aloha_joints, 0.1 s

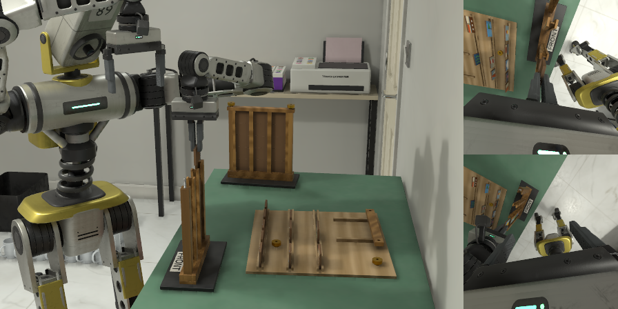R joints 142 6 -100 77 -38 99 -109, 340 31 489, 0 0 -100, 0 -100 0, 110. L joints 97 59 -72 131 -71 105 33, 305 206 303, 0 0 -100, -67 -74 0, 5. Torso joints 470. Base. Camera 1604 -609 762, -78 55 -30, 58 81 -1
[1.695, 1.030, -1.261, 2.293, -1.238, 1.839, 0.580, 0.05, 2.486, 0.098, -1.741, 1.340, -0.671, 1.724, -1.908, 1.00, 0.470, 0.000, 0.000, 0.000]

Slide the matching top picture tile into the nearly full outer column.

[1.676, 1.038, -1.268, 2.308, -1.264, 1.819, 0.579, 0.06, 2.485, 0.097, -1.741, 1.340, -0.671, 1.724, -1.908, 1.00, 0.470, 0.000, 0.000, 0.000]
